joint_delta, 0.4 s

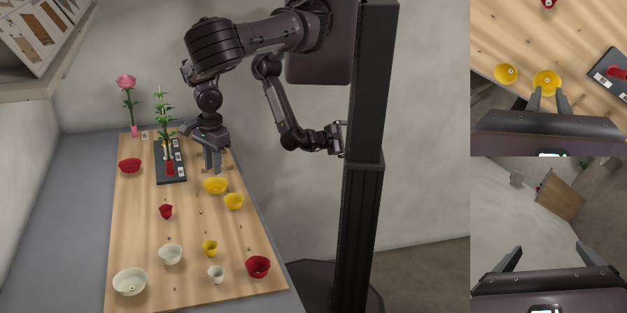R joints 37 14 -142 82 -79 14 -166, -102 -289 834, -82 -55 -18, -21 57 -79, 110. L joints 100 63 -126 132 -66 -14 27, 312 240 968, 0 0 -100, 80 -60 0, 28. Torso joints 851. Base. Camera 13 1258 1552, 20 -86 -46, -98 -21 -4

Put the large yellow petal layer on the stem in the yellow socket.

R499498499496500501498500 L482511502495506485483500 B500500500
